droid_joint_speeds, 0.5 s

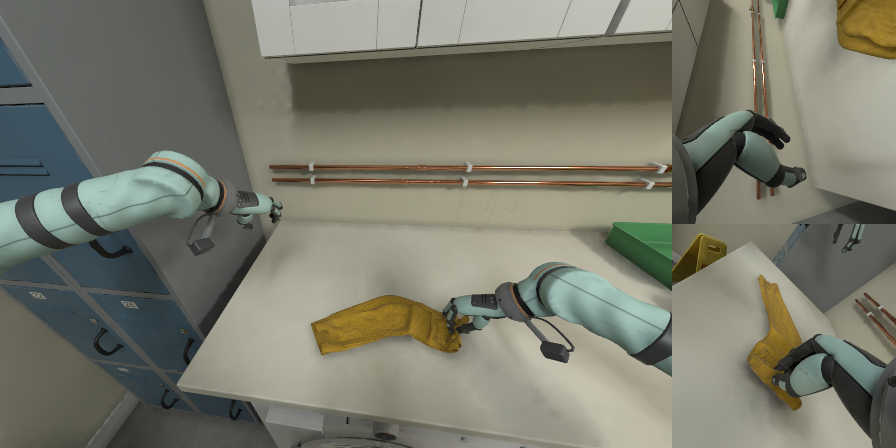R joints 60 62 -49 106 112 -66 -8, 493 -136 30, 2 7 -100, 28 96 7, 0, tips 14 37 103, 18 48 106, 3 46 105. L joints 73 94 -44 123 90 -67 19, 524 297 225, 47 34 -81, -67 74 -8, 39, tips 12 -13 105, 18 -65 105, 3 -65 106. Torso joints 214. Base. Head 15 24. Camera 167 24 481, 81 23 -54, 25 -97 -4

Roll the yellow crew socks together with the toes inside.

[0.49, -0.16, -0.36, -0.13, 0.05, -0.55, 0.53, 1.00, -0.001, 0.002, -0.002, -0.001, -0.003, 0.000, 0.000, -0.003, -0.001, 0.00, 0.00, 0.00, 0.00, 0.00, 0.00, 0.00, 0.51, 0.000, 0.000, 0.000, 0.000, 0.000, 0.000, 0.000, 0.000, 0.000, 0.000, 0.000, 0.000, 0.000, 0.00, 0.00]
